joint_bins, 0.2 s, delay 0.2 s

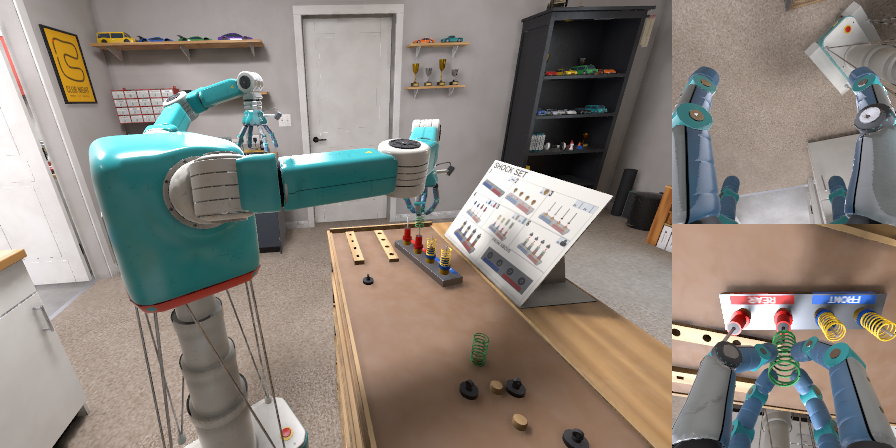R joints 83 41 -62 60 -95 98 10, 591 -243 1026, 0 -1 -100, -90 -43 1, 21, tips 0 -16 122, 17 0 122, 0 17 122, -17 0 122. L joints 97 86 -66 114 -63 103 -37, 368 328 1179, -1 0 -100, 0 -100 0, 126, tips 0 73 123, 73 0 123, 0 -73 123, -73 0 123. Torso joints 470. Base. Camera -101 -763 1327, 55 74 -37, 79 -61 -4

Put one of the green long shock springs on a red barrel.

128 127 128 127 128 128 128 11 128 128 128 128 128 128 128 128 128 128 128 128 128 128 128 128 128 128 128 255 128 128 128 128 128 128 128 128 128 128 128 128 128 128 128 128
